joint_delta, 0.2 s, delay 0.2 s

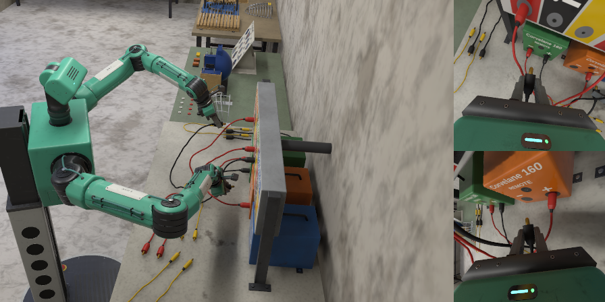R joints 104 49 -114 111 65 -36 92, 653 -155 127, 55 41 -73, -7 -85 -53, 22. L joints 113 32 -104 96 83 -71 58, 694 124 261, 50 -4 -87, -13 -99 -3, 21. Torso joints 625. Base. Camera 167 -1456 1287, 28 77 -58, 95 -30 7

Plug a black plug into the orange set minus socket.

R385396543404330467714478 L458454531374535545332479 T497 B500500500
